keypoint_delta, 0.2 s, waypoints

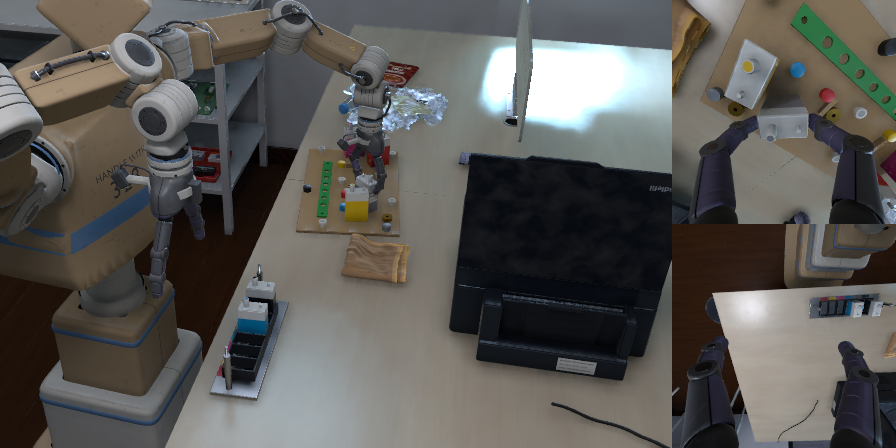R -213 708 990, 0 100 0, 26 0 97, 126, tips 0 -74 146, 0 74 147. L 97 1016 1747, 0 100 0, -59 0 81, 51, tips 0 33 146, 0 -34 147. Base. Camera 1094, 1 55 84, 100 -2 0

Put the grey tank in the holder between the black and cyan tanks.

R500500500t500500500i500500500 L501500500510500487489500513t500489497i500519495
